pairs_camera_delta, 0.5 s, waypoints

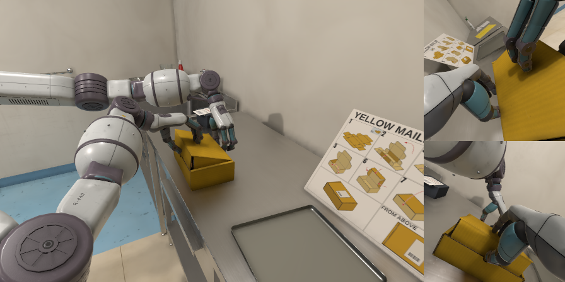R -91 9 864, 39 73 56, 83 -54 12, 54, tips 21 20 154, 30 93 155, 6 95 155. L 39 16 951, 2 88 47, -53 -39 75, 35, tips 22 -30 154, 30 -85 155, 6 -86 154. Base. Camera 523, -2 -89 -46

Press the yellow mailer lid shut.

R: position x=-12 y=+13 z=+1 rotation rx=-5.1 ry=-5.9 rz=+11.5 grip=+11 thumb thumb_x=+0 thumb_y=-6 thumb_z=+0 index index_x=+0 index_y=+7 index_z=+0 middle middle_x=+0 middle_y=+7 middle_z=-1 | L: position x=+0 y=+1 z=+0 rotation rx=+0.0 ry=-0.2 rz=-0.2 grip=-1 thumb thumb_x=+2 thumb_y=-1 thumb_z=-1 | base forward=+0 left=+0 turn_left=+0.0
